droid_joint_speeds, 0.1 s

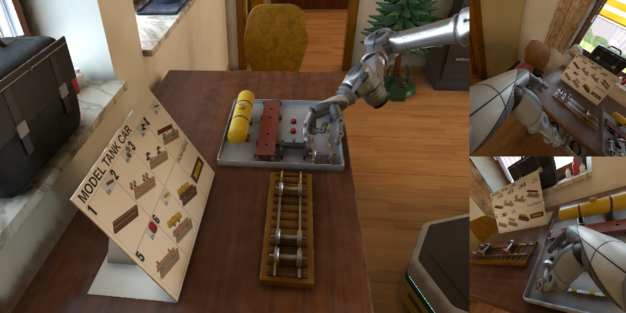R joints 33 60 -53 123 11 -45 128, 639 -158 66, 30 75 -59, 92 -38 -3, 42, tips 12 10 134, 16 91 135, 7 47 80, -11 44 71. L joints -52 101 54 135 72 -30 109, 532 350 291, 31 -76 -57, -88 -45 12, 104, tips 9 10 133, 25 -112 135, 6 -113 135, -11 -113 131. Torso joints 576. Base. Camera 1066 740 707, -15 -80 -58, -97 22 -5

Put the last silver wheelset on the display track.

[-0.05, -0.15, -0.02, -0.12, -0.11, 0.02, -0.03, 0.59, 0.000, 0.000, 0.000, 0.000, -0.011, 0.000, 0.000, 0.000, 0.000, 0.000, 0.000, 0.000, 0.00, 0.00, 0.00, 0.00, 0.00, 0.00, 0.00, 0.00, 0.000, 0.000, 0.000, 0.000, 0.000, 0.000, 0.000, 0.000, 0.000, 0.000, 0.000, 0.000, 0.000, 0.000, 0.000, 0.00]
